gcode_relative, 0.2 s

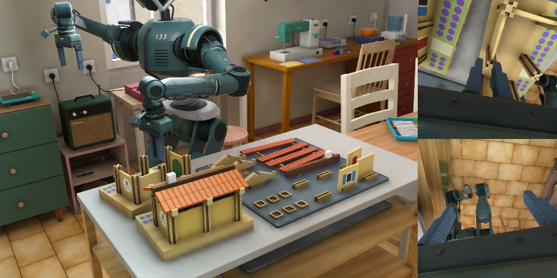R 354 -227 354, -1 0 -100, 0 -100 0, 110. L 500 398 176, 0 0 -100, -11 -99 0, 16. Base. Camera 1323 1311 718, -70 -60 -38, -64 77 -4

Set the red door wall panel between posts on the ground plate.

M100 (base) -39.3 14.1 2.0
